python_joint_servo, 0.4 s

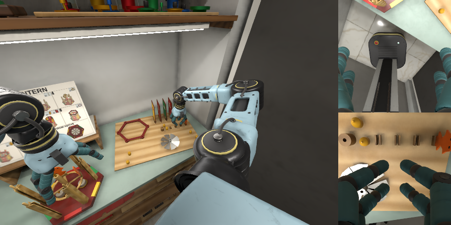R joints 72 101 -94 92 -91 62 -58, 337 -605 907, 8 -7 -99, -65 -76 0, 13, tips 18 -15 131, 19 15 131, -19 15 131, -19 -15 131. L joints 99 2 -82 84 -81 99 -6, 402 -81 1114, 0 0 -100, 0 -100 0, 112, tips 19 66 131, 19 -66 131, -19 -66 131, -19 66 131. Torso joints 746. Base. Head -60 39. Camera 95 -78 1457, 39 -67 -63, -86 -50 0
right.servo_j([1.250, 1.770, -1.639, 1.612, -1.590, 1.089, -1.006])
right.gripper.move(0.013)
right.move_thumb(0.018, -0.015, 0.131)
right.move_index(0.019, 0.015, 0.131)
right.move_middle(-0.019, 0.015, 0.131)
right.move_ring(-0.019, -0.015, 0.131)
left.servo_j([1.736, 0.032, -1.433, 1.469, -1.420, 1.729, -0.111])
left.gripper.move(0.112)
left.move_thumb(0.019, 0.066, 0.131)
left.move_index(0.019, -0.066, 0.131)
left.move_middle(-0.019, -0.066, 0.131)
left.move_ring(-0.019, 0.066, 0.131)
torso.move(0.746)
base.move(0.000, 0.000, 0.000)
head.move(-1.044, 0.684)

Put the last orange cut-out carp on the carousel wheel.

right.servo_j([1.244, 1.795, -1.650, 1.570, -1.563, 1.062, -1.070])
head.move(-1.041, 0.685)
